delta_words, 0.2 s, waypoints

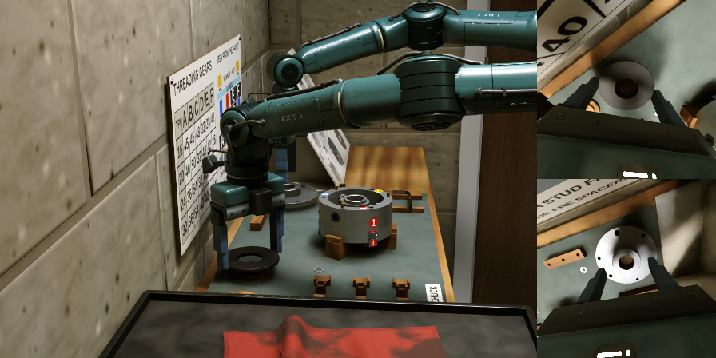R 26 429 1432, 0 100 1, 23 -1 97, 72. L -42 457 1083, 0 100 0, 81 0 59, 93. Base. Camera 505, -1 30 96, 100 3 0

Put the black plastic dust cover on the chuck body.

R right 0 L right 1 up 38 tipaway 0 close 10 B500500500
